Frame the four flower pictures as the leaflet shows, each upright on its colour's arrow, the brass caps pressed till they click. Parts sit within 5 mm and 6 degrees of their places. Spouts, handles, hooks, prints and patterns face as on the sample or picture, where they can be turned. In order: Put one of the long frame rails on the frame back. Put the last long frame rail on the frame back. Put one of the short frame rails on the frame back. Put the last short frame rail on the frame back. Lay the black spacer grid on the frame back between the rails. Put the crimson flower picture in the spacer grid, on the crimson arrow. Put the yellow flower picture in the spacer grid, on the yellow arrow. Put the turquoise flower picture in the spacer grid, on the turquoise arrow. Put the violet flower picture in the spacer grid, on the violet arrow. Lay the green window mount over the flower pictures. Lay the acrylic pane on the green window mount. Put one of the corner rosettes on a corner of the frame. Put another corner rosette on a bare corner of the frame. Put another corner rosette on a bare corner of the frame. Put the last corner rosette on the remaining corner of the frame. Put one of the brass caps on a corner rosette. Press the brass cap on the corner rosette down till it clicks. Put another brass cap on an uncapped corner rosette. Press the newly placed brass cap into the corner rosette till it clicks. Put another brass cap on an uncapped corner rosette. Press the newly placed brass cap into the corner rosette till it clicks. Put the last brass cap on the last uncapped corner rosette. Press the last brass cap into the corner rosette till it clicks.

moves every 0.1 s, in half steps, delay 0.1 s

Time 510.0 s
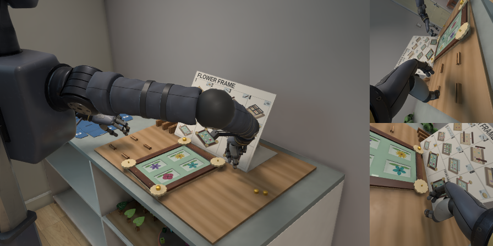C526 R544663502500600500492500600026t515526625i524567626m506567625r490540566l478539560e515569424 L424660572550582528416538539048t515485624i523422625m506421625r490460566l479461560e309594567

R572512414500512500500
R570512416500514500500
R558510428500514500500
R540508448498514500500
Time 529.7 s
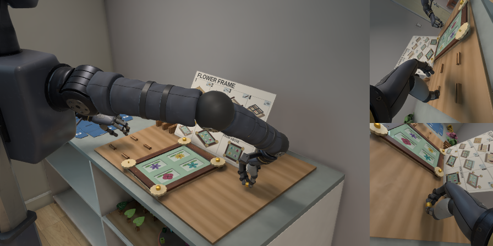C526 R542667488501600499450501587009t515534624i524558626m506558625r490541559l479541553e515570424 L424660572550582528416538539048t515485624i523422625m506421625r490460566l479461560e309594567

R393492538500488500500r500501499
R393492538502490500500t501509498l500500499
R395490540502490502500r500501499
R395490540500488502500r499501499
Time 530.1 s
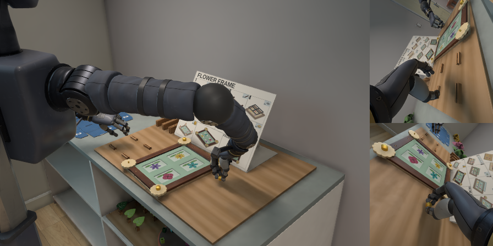C526 R519665496501600499443501582009t515534625i525558626m506558625r490542558l478541552e514566422 L424660572550582528416538539048t515485624i523422625m506421625r490460566l479461560e309594567

R395492538500488500500
R395494538500488500500r500501499l500501499
R395492538500490502500i498494498m500496499
R397490539502490502500t501509497r500501499
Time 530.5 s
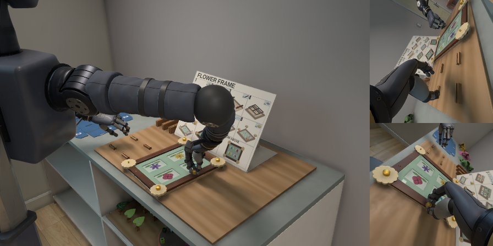C526 R497664504501600499436501577009t515534625i524558626m506558625r490543557l478542552e514569424 L424660572550582528416538539048t515485624i523422625m506421625r490460566l479461560e309594567

R399492537502490500500m500496498
R401492535500490500500e506538529
R404492534500490502500e504542537
R408492534500490500500e503544543
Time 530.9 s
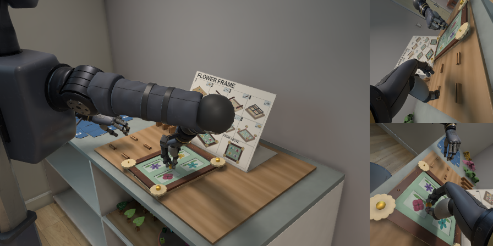C526 R476662512500600500431500572009t515534624i524558626m506557625r490543557l478542551e516577430 L424660572550582528416538539048t515485624i523422625m506421625r490460566l479461560e309594567

R408494532500490500500t501508498i499494498m500498499
R412492533500490500500t501507498i499495498
R412494531500490502500r500499501l501499501
R412494531500492500500
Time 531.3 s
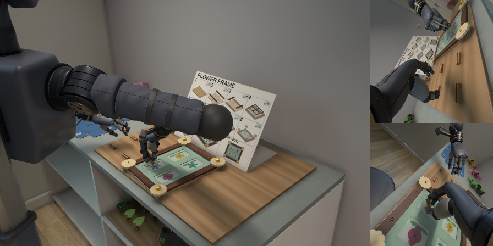C526 R457661519500600500425500567009t515534624i524558626m506558625r490543557l478542552e515588440 L424660572550582528416538539048t515485624i523422625m506421625r490460566l479461560e309594567

R417494530500492500500
R423492529500492500500
R440494521500494500500
R461496514500496500500t501508498
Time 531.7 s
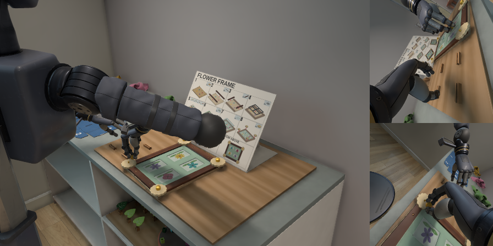C526 R440659526501600499422501562009t515534624i524558626m506558625r490542558l479541552e512599452 L424661572550582528416538539048t515485624i523422625m506421625r490460566l479461560e309594567

R483498505
R496500501
hold
hold
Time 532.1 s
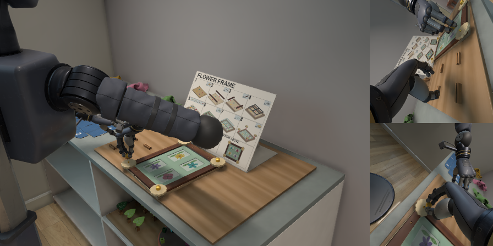C526 R439659526501600499421501562009t515534624i524558626m506558625r490542558l479541552e511601454 L424660572550582528416538539048t515485624i523422625m506421625r490460566l479461560e309594567

R500504500t501510497i499494498m500497498
R500508498i499493498m500496498r500501499l500501499
R500514498t501511497
R500518498
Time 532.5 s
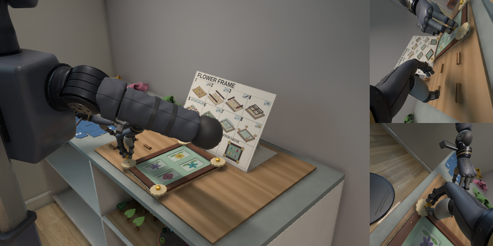C526 R439661526500600499421501562008t514534624i525558626m506558625r490543557l478542552e511601454 L424660572550582528416538539048t515485624i523422625m506421625r490460566l479461560e309594567

R500518498t502511497r500500499
R500516498
R500514498
R500510500
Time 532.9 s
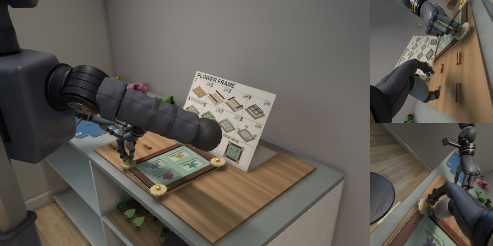C526 R439664526500600499422501562008t514534624i525558626m506558625r490543556l478542551e510603454 L424660572550582528416538539048t515485624i523422625m506421625r490460566l479461560e309594567

R500506500
R500504500t501507498i499495498m500497499
Rt500502500i500498500m500499500
Rt500499500i500501500m500501500
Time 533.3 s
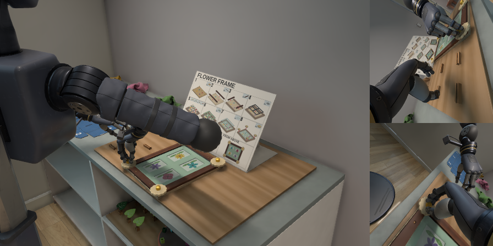C526 R439665526500600499421501562009t514534625i525558626m506558625r490543556l478542551e510603454 L424660572550582528416538539048t515485624i523422625m506421625r490460566l479461560e309594567

Rt500498500i500502500m500502500
Rt500497500i500504500m500504500
Rm500503500
Rt500499500i499504500m500501500r500499501l500499501
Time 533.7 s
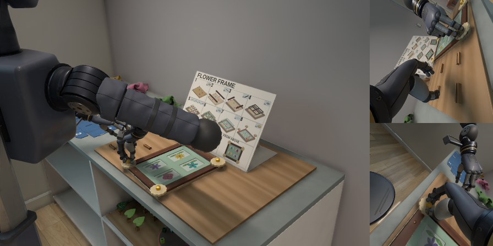C526 R439665526500600499421501562016t514531625i525561626m506562625r490543556l478542551e510603454 L424661572550582528416538539048t515485624i523422625m506421625r490460566l479461560e309594567

Rt501500500i499502500r500499504l500500502
Rr500499504l500500503
R500496500i500499499r500500504l500499503
R498492500m500501500r500500503l500499503
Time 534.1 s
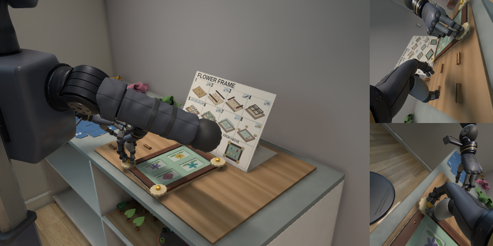C526 R439665526500600499421501562016t515531625i524562625m506562625r490542561l478541555e510603454 L424660572550582528416538539048t515485624i523422625m506421625r490460566l479461560e309594567

R498488502r500500503l501498504
R499484504
R499486504r500500502l501499503
R500490502
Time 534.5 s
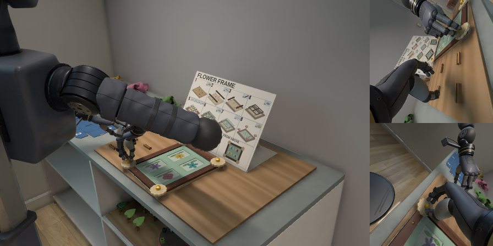C526 R439662526501600500421501562016t515531625i524562625m506562625r490541564l479539558e511602454 L424660572550582528416538539048t515485624i523422625m506421625r490460566l479461560e309594567

Rr500499501
Rr500499501
Rt500506499i499497500m500497500r500499501
Ri499496500m500496500
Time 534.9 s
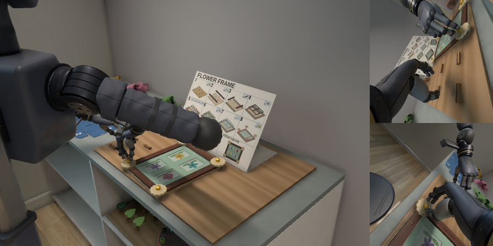C526 R439662526500600499421501562014t515532625i524562625m506562625r490540565l479539559e511602454 L424660572550582528416538539048t515485624i523422625m506421625r490460566l479461560e309594567

Rt500506500i500496500m500496500
Ri500496500m500496500
Rt500503500i500496500m500496500
Rt500505500i500496500m500496500
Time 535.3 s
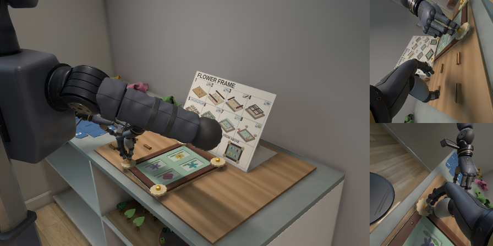C526 R439662526500600499421501562003t515538624i524556625m506556625r490540566l479539560e511602454 L424660572550582528416538539048t515485624i523422625m506421625r490460566l479461560e309594567

Rt500505500i500496500m500496500
Rt500504500i500495500m500495500
Rt500504498i500498499m500498499
Rt501509497i499496498m500496498r500500498l500501498
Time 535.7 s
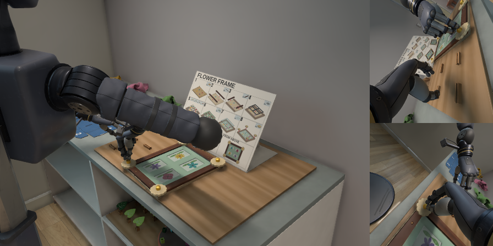C526 R439662526500600499421501562000t515542624i524552625m506552625r490540566l479539559e511602454 L424660572550582528416538539048t515485624i523422625m506421625r490460566l479461560e309594567

Rt501508498i499497499r500500497l501500497
Rt500504499i499498500m500498500r500500497l501500497
R500504500r500500497l500500498
R500508500r500501498l500501498
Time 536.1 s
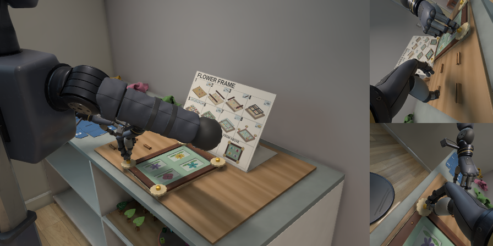C526 R439662526500600499421501562000t515543624i523552625m507552625r490540562l479539556e511602454 L424660572550582528416538539048t515485624i523422625m506421625r490460566l479461560e309594567

R500510500
R500514500t501506498m499498499
R500518500t501508497i499497498m499497498e499502504
R498522500r499501499
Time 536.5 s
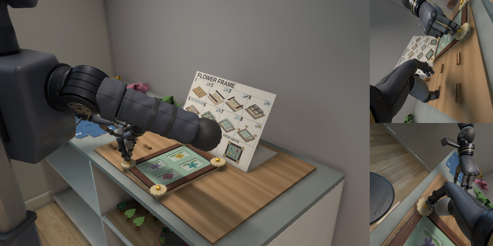C526 R439663526501600500421501562000t515542624i523551625m506551625r491541561l479540555e511602455 L424660572550582529416538539048t515485624i523422625m506421625r490460566l479461560e309594567

R500526500t501508498i500497499
R500528500l500500499
hold
R500530500
R500528500i499498499
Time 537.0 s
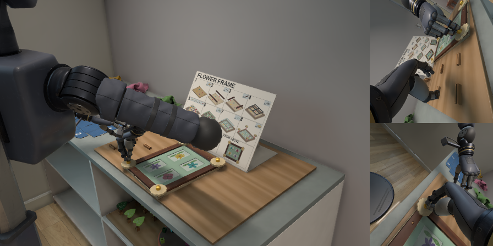C526 R439663526501600500422501562000t514543624i524551625m506551625r490542560l479540554e511602455 L424660571550582529416538539048t515485624i523422625m506421625r490460566l479461560e309594567

R500522500
R500514498500498502500
R500510498t501502499i500501500m501501500r500499501l500500501
R500506498t501493500i501508501m501508501r500500502l501499503
Rt500487500i501508500m500512501r500500502l501498503
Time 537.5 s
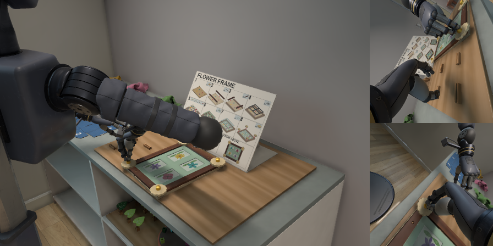C526 R439663526500600500421500561000t515543624i524553625m506552625r490541561l478540555e511602454 L424661572550582528416538539048t515485624i523422625m506421625r490460566l479461560e309594567

R498508498t500485500i500510500r500500502l501499503
R500510498t500487501m500506500r500500502l500500502
R500510500t500495500r500500502
R500508500t501500500r500500502l500500501
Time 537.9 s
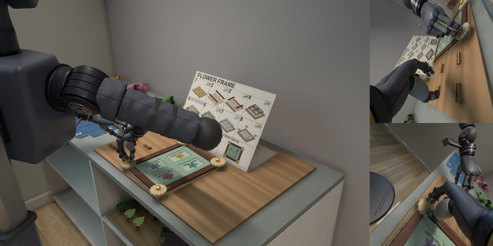C526 R439665526500600500421500561020t515528624i524563625m506564626r490541564l479539558e511602454 L424660572550582528416538539048t515485624i523422625m506421625r490460566l479461560e309594567

R498506500t500501500l500500501
R500504500t500501500r500499501
Rr500499501
Rt500504500i500496500m500496500
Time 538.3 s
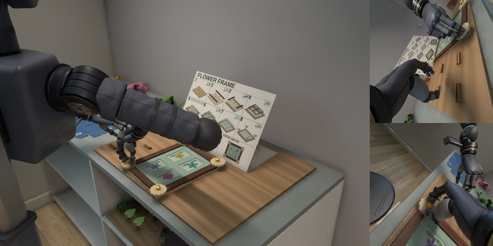C526 R439666526500600500421500561020t515529624i524564625m506565625r490540566l478539559e511603454 L424660572550582528416538539048t515485624i523422625m506421625r490460566l479461560e309594567

Rt500505500i500495500m500495500
R500502500i500495500m500495500
Rt500504500i500495500m500495500
Rt500499500i500495500m500495500
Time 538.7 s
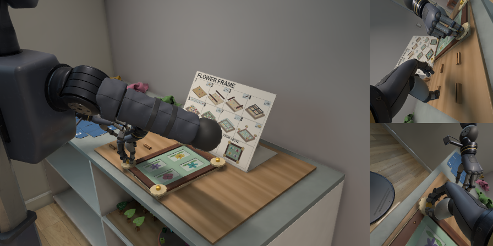C526 R439666526500600500421500561012t515532625i524559626m506559626r490540566l478539559e511603454 L424660572550582528416538539048t515485624i523422625m506421625r490460566l479461560e309594567

Rt500501500i499499500m500499500
Rt500506498i499498498m500498498r500500499
Rt501512497i499497498m500497498r500500497l501501498
Rt501514496i499495498m499495498
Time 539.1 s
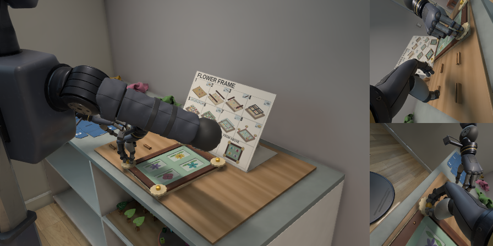C526 R439666526500600500421500561010t515533624i524558625m507558625r490540565l479539559e511603454 L424660572550582528416538539048t515485624i523422625m506421625r490460566l479461560e309594567

R500500500t501512497r500500497l501500497
Ri499494499m500495498r500500497l501500498
R498498502i499494498l500500498
Rr500500497l500500498
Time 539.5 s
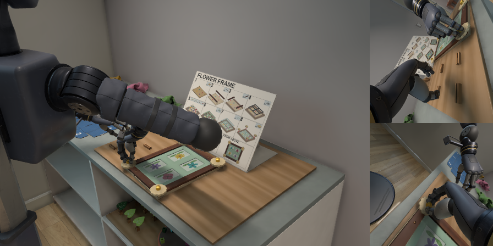C526 R439666526500600500421500561008t515534624i524557626m506557625r490540561l479540556e511603454 L424660572550582528416538539048t515485624i523422625m506421625r490460566l479461560e309594567

R500498500
Rr500501497l500501498
hold
Rr500501498l500501498
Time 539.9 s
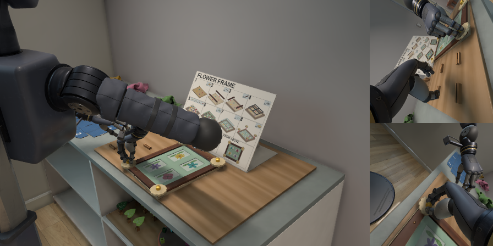C526 R439666526500600500421500561008t515534624i524558625m507557625r490541558l478541553e511602454 L424660572550582528416538539048t515485624i523422625m506421625r490460566l479461560e309594567

Rt501508497i499496498m500497498
Rt500503499i500499499m500499499r500500501l500499500
R498498500t500499500i500501500m500501500l500499501
Rt500498500i500502500m500502500l500500501
Rt500497500i500503500m500503500
Rt500496500i500504500m500504500
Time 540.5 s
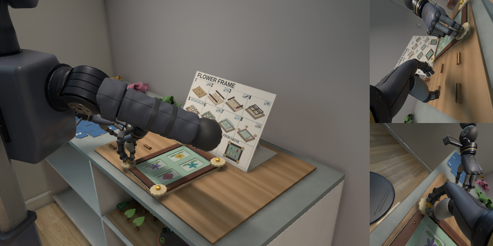C526 R439665526500600500421500561014t515531624i525560625m507560625r490541558l478540553e511602454 L424660572550582528416538539048t515485624i523422625m506421625r490460566l479461560e309594567

Rt500494500i500507500m500507500r500500502l500500502
Rt500496500l500500503
Rt500499500i499503500l500500503
Rr500500502l500500503
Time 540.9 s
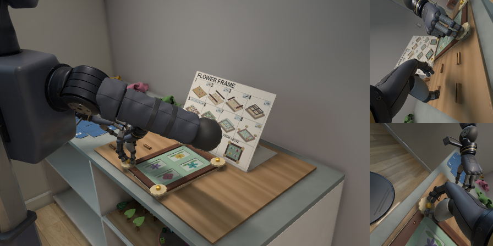C526 R439665526500600500421500561025t515526624i524567625m507567625r490541560l478540556e511602454 L424660572550582528416538539048t515485624i523422625m506421625r490460566l479461560e309594567

R500498500
R500486500r500500502
R505474505t500496500i500504500m500504500r500500502l501500501
R524472526500502500500t500488500i500513500m500513500r500500502
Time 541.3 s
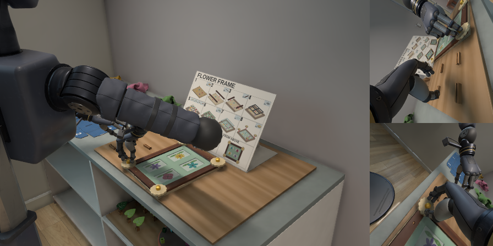C526 R439663526500600500421500561027t515526624i524568625m507568625r490541563l478540558e511601454 L424660572550582528416538539048t515485624i523422625m506421625r490460566l479461560e309594567

R549480550500506500500t500480500i500520500m500520500r500500502
R571490564500506500500r500500502l500499501
R587498568500506500500i500508500
R595502569500506500500r500499501
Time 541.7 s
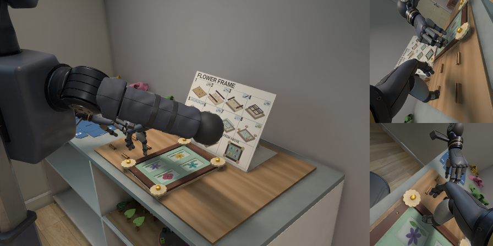C526 R453660538500600500423500564065t515507625i524587625m507587625r490541565l478539559e512598457 L424660572550582528416538539048t515485624i523422625m506421625r490460566l479461560e309594567

R595500569502506500500
R593500569500506500500
R593500569500506498500l501500500
R593502567500506498500
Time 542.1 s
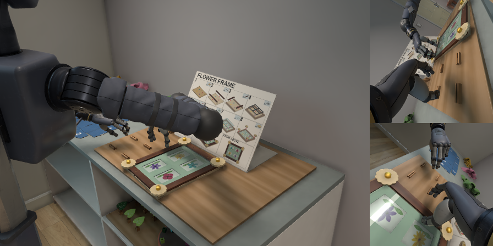C526 R473660553500600500426500568067t515506624i524588625m507588625r490540566l478539559e512598463 L424660572550582528416538539048t515485624i523422625m506421625r490460566l479461560e309594567

R593500567502506500500e491500547
R584500559500510500500
R572498547500514498500
R542500527
